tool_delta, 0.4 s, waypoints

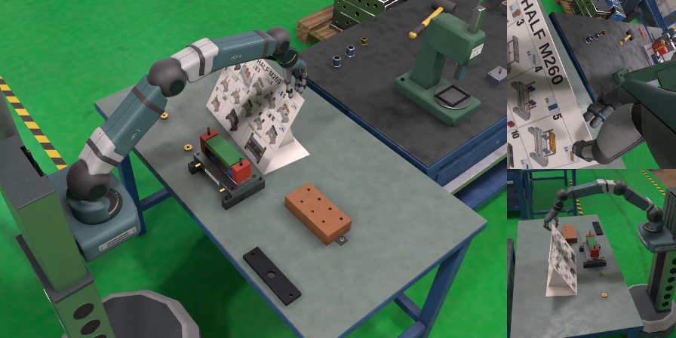R 124 1143 1433, 4 97 -24, 59 17 79, 31, tips 15 24 125, 23 69 125, 6 70 125. Base. Camera 1411, 0 72 69, 100 1 0

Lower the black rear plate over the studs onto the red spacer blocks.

R489490457499500500499t500500500i500500500m501500500 B500500500
